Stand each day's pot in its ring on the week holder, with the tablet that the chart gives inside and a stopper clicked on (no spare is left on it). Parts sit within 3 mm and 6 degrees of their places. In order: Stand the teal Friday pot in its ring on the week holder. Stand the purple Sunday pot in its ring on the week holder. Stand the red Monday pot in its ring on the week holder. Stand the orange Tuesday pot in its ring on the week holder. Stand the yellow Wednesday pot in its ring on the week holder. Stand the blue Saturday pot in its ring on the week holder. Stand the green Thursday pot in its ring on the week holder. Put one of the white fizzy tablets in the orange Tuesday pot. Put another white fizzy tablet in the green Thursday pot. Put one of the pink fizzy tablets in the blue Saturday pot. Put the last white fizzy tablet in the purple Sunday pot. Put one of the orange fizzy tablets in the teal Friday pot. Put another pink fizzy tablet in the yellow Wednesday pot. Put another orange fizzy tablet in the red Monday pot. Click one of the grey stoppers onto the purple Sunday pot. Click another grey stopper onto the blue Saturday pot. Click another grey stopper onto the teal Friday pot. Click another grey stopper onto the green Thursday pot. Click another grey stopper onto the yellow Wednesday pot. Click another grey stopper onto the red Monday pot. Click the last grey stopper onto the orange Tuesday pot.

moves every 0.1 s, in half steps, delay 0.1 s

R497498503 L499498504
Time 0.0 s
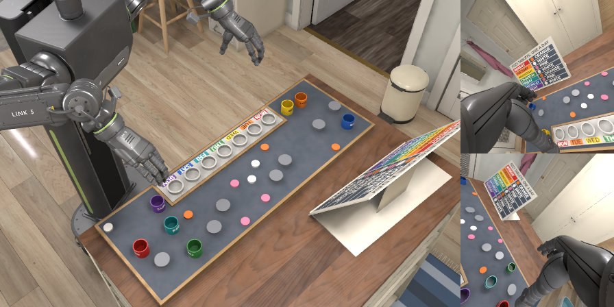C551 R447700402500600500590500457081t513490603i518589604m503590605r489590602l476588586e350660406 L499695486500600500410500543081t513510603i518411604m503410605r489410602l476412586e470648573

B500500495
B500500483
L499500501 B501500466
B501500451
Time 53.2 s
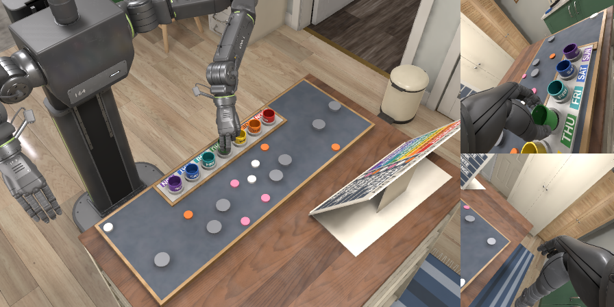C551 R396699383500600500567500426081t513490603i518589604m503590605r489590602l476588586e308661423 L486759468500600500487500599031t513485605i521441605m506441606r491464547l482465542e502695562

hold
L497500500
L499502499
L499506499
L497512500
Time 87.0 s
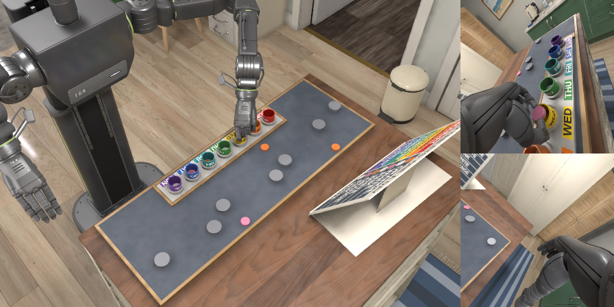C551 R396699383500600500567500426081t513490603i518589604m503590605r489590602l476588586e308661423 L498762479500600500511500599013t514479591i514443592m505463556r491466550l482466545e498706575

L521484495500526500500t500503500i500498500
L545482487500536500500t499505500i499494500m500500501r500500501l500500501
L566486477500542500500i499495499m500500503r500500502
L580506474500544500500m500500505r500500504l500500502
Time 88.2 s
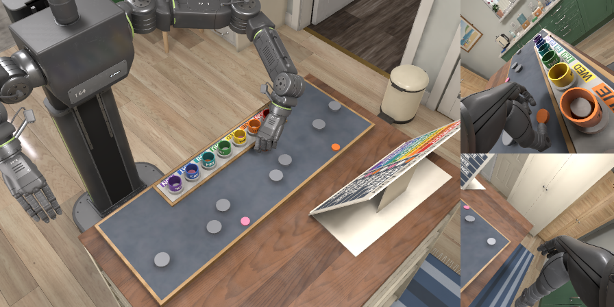C551 R396699383500600500567500426081t513490603i518589604m503590605r489590602l476588586e308661423 L516770473499600500556500583022t513485591i514437591m505464562r491466556l482466549e502711556

hold
L500510500t500497500i500503500
L499520499t501495500i501505500
L499522499500500497500t501495500
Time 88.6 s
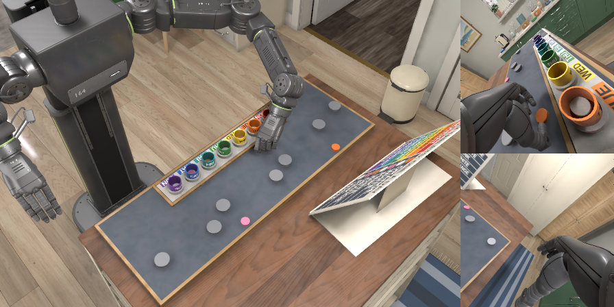C551 R396699383500600500567500426081t513490603i518589604m503590605r489590602l476588586e308661423 L517771473499600500556500583018t513482591i514440591m505464562r491466556l482467550e502712556

L499518499i501505500
L499510501t500498500i500505500
L499506501500500500500t500498500i500505500
Lt500501500i500501500
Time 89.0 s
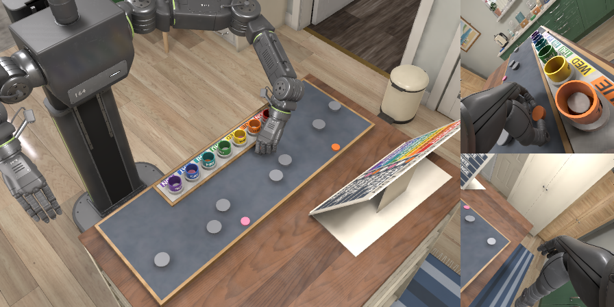C551 R396699383500600500567500426081t513490603i518589604m503590605r489590602l476588586e308661423 L517773472501600500556500583013t514479591i514445591m505464562r491466556l482467550e502712556

L497500503500498500500t500499499i500502499m500500498r500500498l500500498
L499486504500486500500m500500497
L500466508500474500500t500496499i500503500r500500497
L502440521500464500500m500500497l500500498
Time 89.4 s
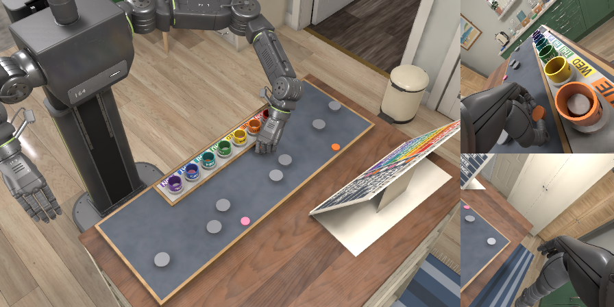C551 R396700383500600500567500426081t513490603i518589604m503590605r489590602l476588586e308661423 L517772473500600500552499586012t514479590i514445591m505464559r491466554l482467548e502712557

L505424541500458500500i501504499r500500498
L511426573499456501500m500500498r500500498l501499498
L516442600499456501500i501505498m500499498r500500498
L519466614499456501500
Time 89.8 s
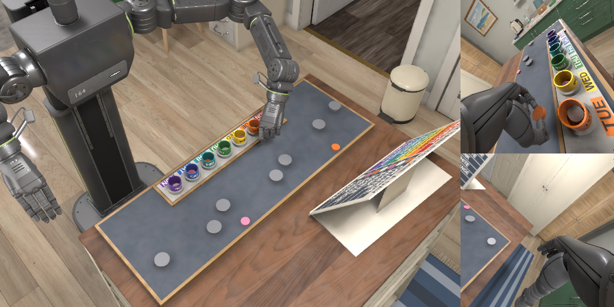C551 R396699383500600500567500426081t513490603i518589604m503590605r489590602l476588586e308661423 L518761482500600500531500595012t514478591i515445592m506463557r492466551l482466546e499706571

L519488611500456500500
L514508590500456500500r500499499l500500499
L507518565500458500500
L504516537500470500500
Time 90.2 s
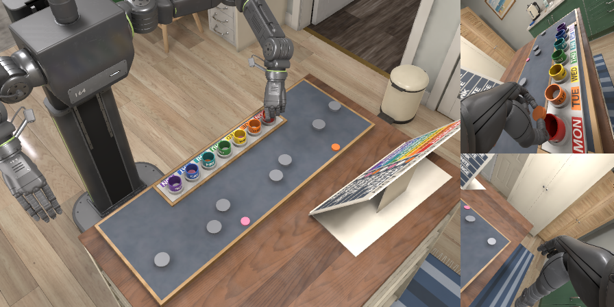C551 R396699383500600500567500426081t513490603i518589604m503590605r489590602l476588586e308661423 L521761497500600500507500600012t514478591i515445592m505463556r492465550l482466545e493704586

L500508517500482500500
L499504507
hold
hold
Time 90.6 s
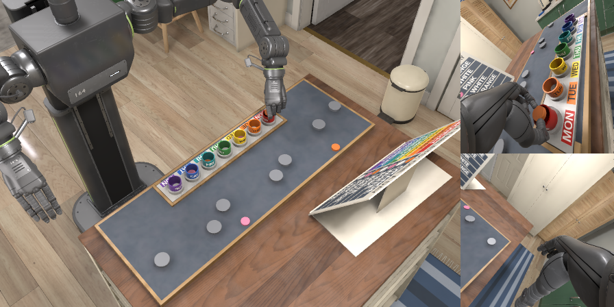C551 R396699383500600500567500426081t513490603i518589604m503590605r489590602l476588586e308661423 L521762499500600500499500600012t514478591i515445592m505463556r492465550l482466545e491703588

hold
Li500503499
L499500501t500499500i500501500
Lt500501500i500499500
Lt500502500
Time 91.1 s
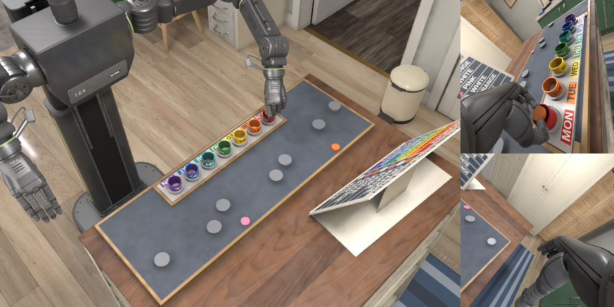C551 R396699383500600500567500426081t513490603i518589604m503590605r489590602l476588586e308661423 L521762499500600500499500600013t514479591i514444592m505463556r492465550l482466545e491703588

L499490501t500502500i500499500
L499478501t500503500i500498500
L497460500t499506500i499493500m500500501r500500501l500500501
L497448500t499504499i499494499m500501504r500500502
L497448500
